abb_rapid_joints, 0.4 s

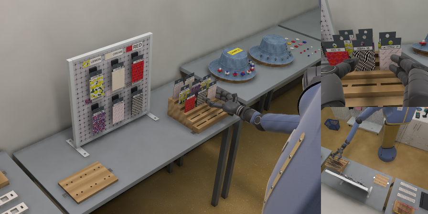R joints -24 45 18 63 16 21 153, 529 -1063 892, 89 -45 -5, -45 -88 -11, 85, tips 0 -55 177, 15 53 178, -15 53 178. Torso joints 914. Base. Camera 221 834 2076, 26 -79 -56, -94 -34 5
MoveAbsJ [-23.6,44.7,17.9,63.2,16.2,20.5,152.8], vmax, fine, tool0;
g_MoveTo 85.1;
Set_thumb [0.0,-54.6,176.5];
Set_index [15.2,53.1,178.4];
Set_middle [-15.2,52.9,178.2];
Set_torso [913.9];
Set_base [0.0,0.0,0.0];

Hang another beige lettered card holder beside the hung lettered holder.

MoveAbsJ [-20.7,45.7,20.0,54.4,12.4,26.8,152.6], vmax, fine, tool0;
g_MoveTo 84.9;
Set_thumb [0.0,-55.1,176.8];
Set_index [15.2,52.7,178.4];
Set_middle [-15.2,52.8,178.2];
Set_base [0.1,0.0,0.0];
